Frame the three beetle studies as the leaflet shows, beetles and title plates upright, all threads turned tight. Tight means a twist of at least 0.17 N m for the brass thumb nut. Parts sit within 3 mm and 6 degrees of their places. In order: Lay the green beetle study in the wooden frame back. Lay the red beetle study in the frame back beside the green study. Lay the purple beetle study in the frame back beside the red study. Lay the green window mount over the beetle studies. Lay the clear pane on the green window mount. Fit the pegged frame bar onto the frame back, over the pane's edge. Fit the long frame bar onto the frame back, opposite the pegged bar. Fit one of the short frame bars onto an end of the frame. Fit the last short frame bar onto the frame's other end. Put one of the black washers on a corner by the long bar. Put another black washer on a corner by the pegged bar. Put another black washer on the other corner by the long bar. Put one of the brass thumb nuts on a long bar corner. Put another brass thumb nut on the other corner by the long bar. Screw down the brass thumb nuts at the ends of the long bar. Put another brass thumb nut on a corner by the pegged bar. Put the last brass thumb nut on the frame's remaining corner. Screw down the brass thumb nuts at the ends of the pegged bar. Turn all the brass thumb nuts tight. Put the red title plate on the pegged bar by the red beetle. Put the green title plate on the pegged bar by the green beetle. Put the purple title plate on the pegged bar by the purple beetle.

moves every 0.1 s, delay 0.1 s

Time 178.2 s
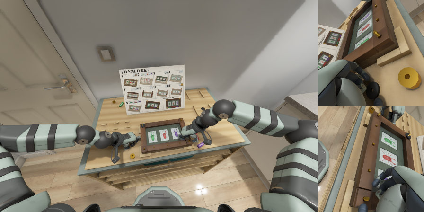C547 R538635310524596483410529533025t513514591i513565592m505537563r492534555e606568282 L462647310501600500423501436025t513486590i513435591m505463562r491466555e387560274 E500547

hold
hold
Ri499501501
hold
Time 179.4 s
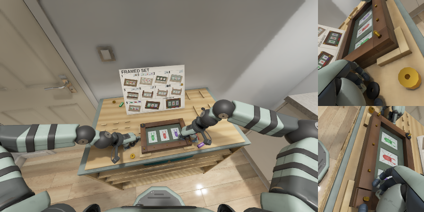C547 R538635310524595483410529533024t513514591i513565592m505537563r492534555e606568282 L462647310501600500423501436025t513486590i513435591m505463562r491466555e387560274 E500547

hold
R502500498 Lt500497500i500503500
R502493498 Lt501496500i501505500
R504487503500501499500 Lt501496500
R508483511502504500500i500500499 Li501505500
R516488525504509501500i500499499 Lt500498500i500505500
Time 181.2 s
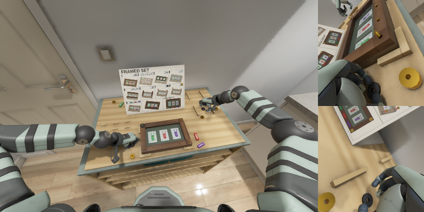C548 R578638372502600498455502589024t513514591i513564592m505537563r492534555e602574286 L462646309500600500423500436013t514479591i515445591m505463558r491466552e387559273 E500547

R504500507 L499473499501514500500
L503468497500524500500m500500498r500499498
L511466493500533501500
L523473488500536501500
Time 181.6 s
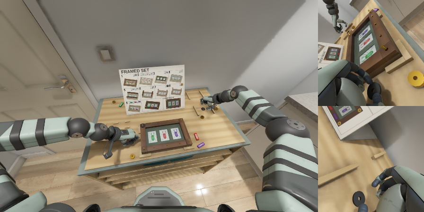C547 R580638376500600500458500591024t513514591i513564592m505537563r492534555e600575288 L463635309501600501410501457012t514479591i515445591m505463555r491466550e386554270 E500547

L536486481499534500500e526485526
L539495478499529500500e529491530
R500499499 L532499481500521500500
L520499488500512499500
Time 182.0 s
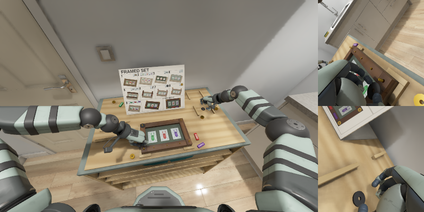C548 R579638376500600500458500591024t513514591i513564592m505537563r492534555e599575288 L476629302499600500400499502012t514479591i515445591m505463555r491465549e395547278 E500547

L508500494500505499500
L501500498
hold
hold
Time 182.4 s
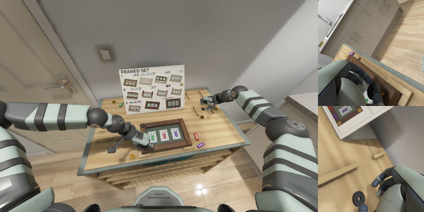C548 R579638376500600500458500591024t513514591i513564592m505537563r492534555e600575288 L480629300500600501400500509012t514479591i515445591m505463555r491465549e400546282 E500547

hold
R500509501 L499505499498500502500
R501518502 L499510498497500504500
R501521501 L499509499
R500516500 L499506500499500501500
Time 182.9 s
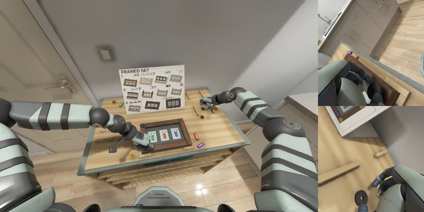C547 R579641377500600500458500591024t513514591i513564592m505537563r492534555e598576289 L480631300498600499400499509012t514479591i515445591m505463555r491465549e401546284 E500547

R499508499 L500503500
R499502498 L502503499
L502503500
Ri500501501 L501503500
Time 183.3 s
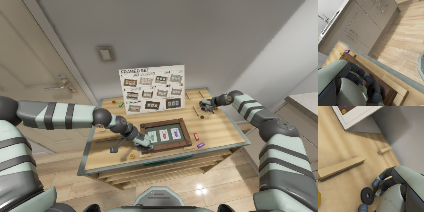C547 R580646377500600500458500591024t513514591i513564591m505537563r492534555e598579289 L480634300497600497400497509012t514479591i515445591m505463555r491465549e403547285 E500547

R499501498 L500504500
L500505499
L499505499
L499504499
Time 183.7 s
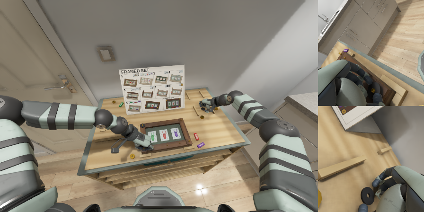C547 R580646377500600500459500591024t513514591i513564591m505537563r492534555e598579289 L480636300497600497400497509013t515479591i515445591m505463555r491465549e403548286 E500547

L499503499
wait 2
Rt500503500i500497501 L499502499t499498499i500502500
Rt501505500i501495500 L499501499t500500501i500501500
L499500499t500501500i500499500
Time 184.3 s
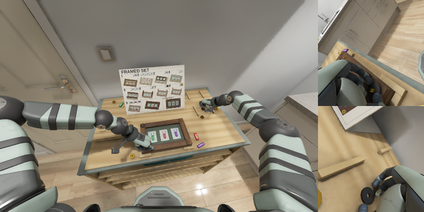C547 R580646377500600501459500591023t513515591i513564591m505537563r492534555e598579290 L480636300497600497400497509013t515479591i515445591m505463555r491465549e403549286 E500547

Ri501495500 L499498499
Ri500495500 L499493499t500502500i500498500
L499487499t499503500i499496500m500500502r500500502
Rt500502500i501495501 L493483504500495500500t499506500i499493500m500500505r500501504
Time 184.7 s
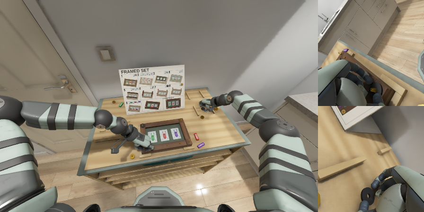C548 R580646377500600501458499591017t514519591i514561591m505537563r492534555e598578289 L480636300497600497400497509014t515479591i515444591m505463555r491465549e403548285 E500547

Rt500503500i501495501 L484482510501489500500i499493500m500500505r500501505
L469483521501481500500m500500505r500501504
Rt500503500i500495500 L457486529502474500500r500500503
Rt500500499i500498499 L451488533502470500500m500500502e469509467
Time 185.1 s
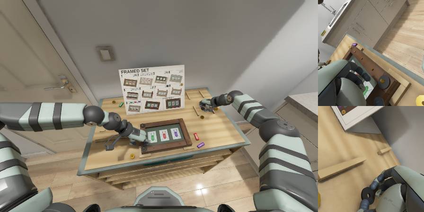C548 R579646377500600501458499591013t514521591i515557592m505537563r492534555e597578289 L473628305497600498400497494023t514485591i514436591m505463560r491466554e396545278 E500547

Rt500502498i500496498m500500498r500500498 L450488534501469500500e474511470
Ri501496498m500500497 L450487535501469500500m500500501e480510474
R501500498t501504499i501496499r500500497 L451487534501469500500
R501494498i501495499m500500497 L454488532502470500500
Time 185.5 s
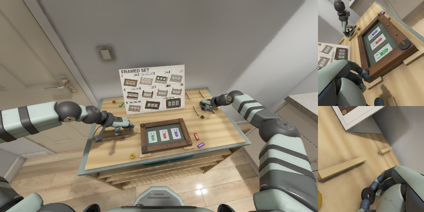C547 R580646377500600500458500591012t514521590i514556591m505537561r492534554e598578289 L453623319499600498412498452024t514486591i514436591m505463562r491466555e385549265 E500547

R499489498500499500500t500503499m500500497r500500498 L458489530502473500500
R492485494500494500500r500500498 L467491523501479500500
R482484487500486500500m500500497r500500498 L477494515500486500500
R469485477500476500500 L489497507500493500500
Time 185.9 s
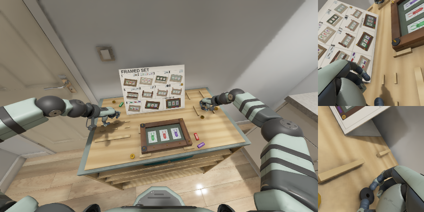C548 R579642376500600500455500589012t515522591i515555592m505537558r492534552e599576289 L435618332500600500437500422024t514486591i514436591m505463562r491466555e381551259 E500547

R460486471500467501500m500500498r500501498e501494500
R454487467500463501500 L500499499
R452487466500461501500 L500499499501500501500
R451487466499461500500 L500500499
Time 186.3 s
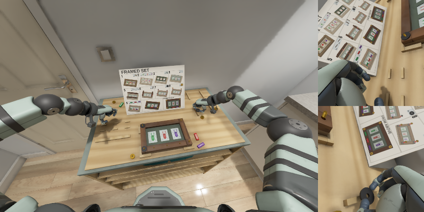C547 R566638367500600500427500568012t515522591i515556592m505537555r492534550e600573288 L432618334501600499442500418024t514486591i514436591m505463562r491466555e381551259 E500547

R452487467499462500500 L500500499500500500500
R455487468500464500500
R460488471500467501500
R469491477499474501500 L501499498
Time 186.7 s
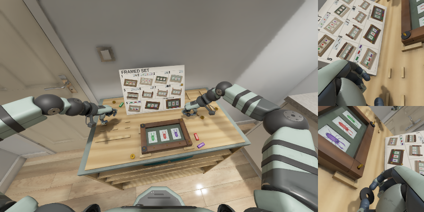C548 R546633353501600500402501518012t515522591i515556592m505537555r492535549e594567292 L432618334500600500442500418024t514486591i514436591m505463562r491466555e381551259 E500547

R479494483499482500500
R489497491500491500500e489501506
Re495503503
hold
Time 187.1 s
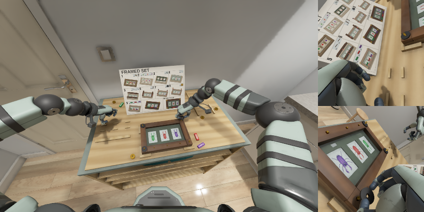C548 R533629345501600500401501484012t515522591i515556592m505537555r492535549e588563295 L433618334500600500442500418024t514486591i514436591m505463562r491466555e382551259 E500547

hold
hold
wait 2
L501499499
hold
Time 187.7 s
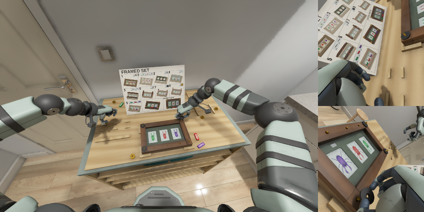C548 R533629345500600500401500484012t515522591i515556592m505537555r492535549e588564295 L433618334500600500442500418024t514486591i514436591m505463562r491466555e381551259 E500547

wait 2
R501501499496500500500
R501503499492500500500
R500504499491500499500 L501500499
R500505499493500499500
